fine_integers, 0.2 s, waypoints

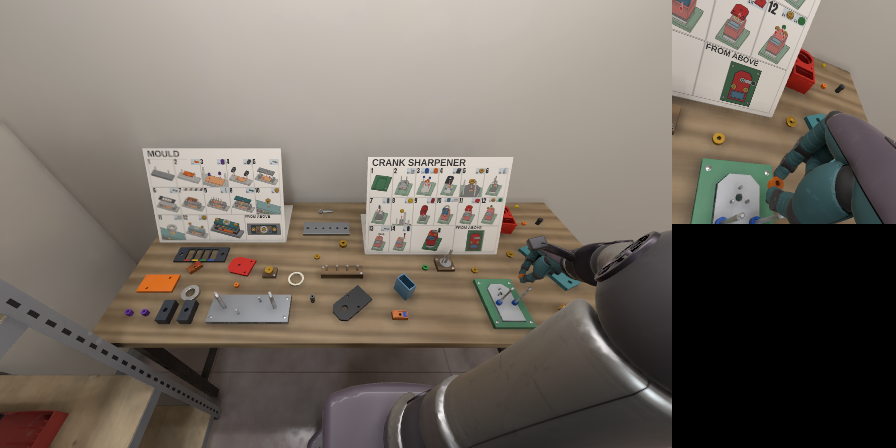R 371 -310 895, 4 9 -100, 91 -41 0, 1, tips 15 35 124, 16 58 126, 7 45 62, -10 43 56, -22 42 51. Base. Head 0 45. Camera 22 153 1417, 71 0 -71, 0 -100 0
37114,-31030,89475,-25939,-16749,-1302,132,1527,3528,12402,1571,5813,12588,687,4506,6238,-1006,4320,5594,-2190,4177,5096,0,0,0,15,7820

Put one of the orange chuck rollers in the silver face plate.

37055,-30932,85841,-25721,-16924,-1359,0,1672,4690,12053,1768,4619,12195,684,4507,6226,-1016,4345,5571,-2135,4119,5089,5,0,0,15,7822
